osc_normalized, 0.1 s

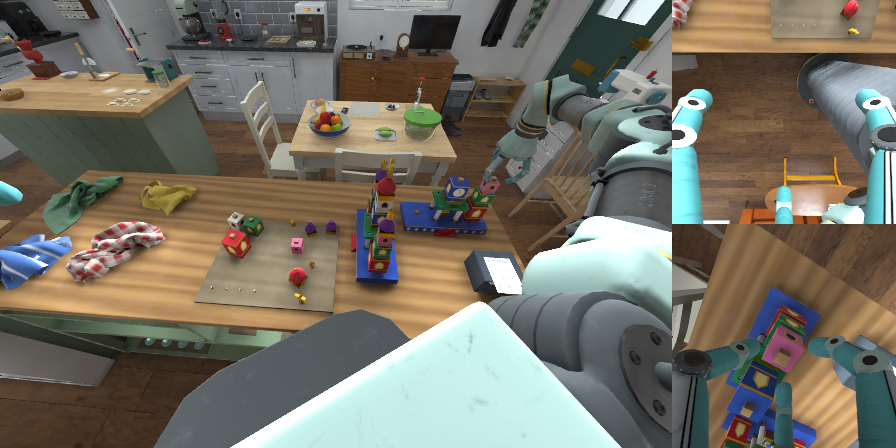R 393 -750 228, 5 -8 -100, -86 51 -8, 55, tips 0 -35 147, 31 18 147, -31 18 146. L 371 258 532, 0 0 -100, 0 -100 0, 142, tips 0 82 147, 71 -41 147, -71 -41 147. Base. Head -26 49. Camera 95 -36 671, 58 -28 -76, -44 -90 0

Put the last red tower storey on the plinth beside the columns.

[-0.002, -0.003, 0.063, 0.000, 0.000, 0.000, 0.22, 0.000, 0.000, 0.000, 0.000, 0.000, 0.000, 0.000, 0.000, 0.000, 0.000, 0.000, 0.000, 0.000, 0.000, 0.000, -1.00, 0.000, 0.000, 0.000, 0.000, 0.000, 0.000, 0.000, 0.000, 0.000, 0.000, 0.000, 0.000, 0.000, 0.000]
